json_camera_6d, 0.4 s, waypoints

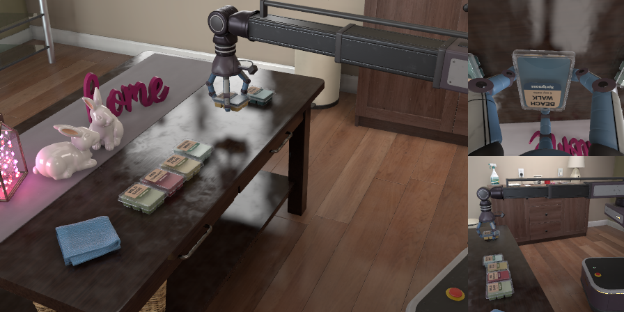R -19 -166 1726, 3 86 51, -87 27 -40, 77, tips 0 -54 147, 39 21 146, -37 20 146. Camera 822, -3 -86 -51
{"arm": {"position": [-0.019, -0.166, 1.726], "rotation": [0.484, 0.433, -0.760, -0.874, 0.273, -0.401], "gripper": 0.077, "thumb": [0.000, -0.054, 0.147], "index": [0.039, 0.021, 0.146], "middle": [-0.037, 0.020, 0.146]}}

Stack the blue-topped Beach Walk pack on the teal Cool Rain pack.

{"arm": {"position": [0.047, -0.234, 1.835], "rotation": [0.477, 0.443, -0.759, -0.879, 0.268, -0.395], "gripper": 0.062, "thumb": [0.000, -0.046, 0.146], "index": [0.031, 0.013, 0.144], "middle": [-0.034, 0.017, 0.145]}}
